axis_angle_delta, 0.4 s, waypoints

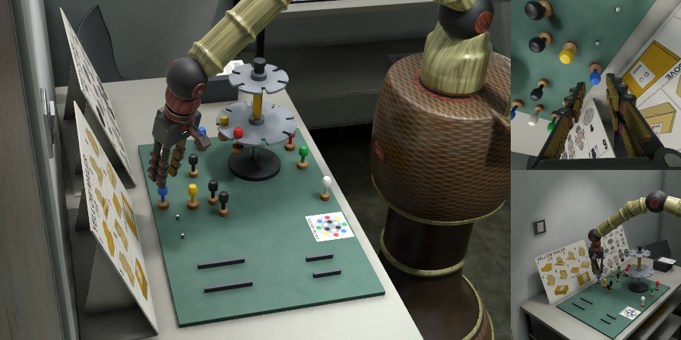R 782 89 120, 13 -22 -97, 87 50 0, 34. Base. Camera 1054 1434 1146, -27 -76 -60, -95 31 4

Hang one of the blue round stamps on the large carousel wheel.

position: 0.5 -0.8 -3.8; rotation: 0.03 1.00 -0.03 0.6
base: 0.0 0.0 0.0
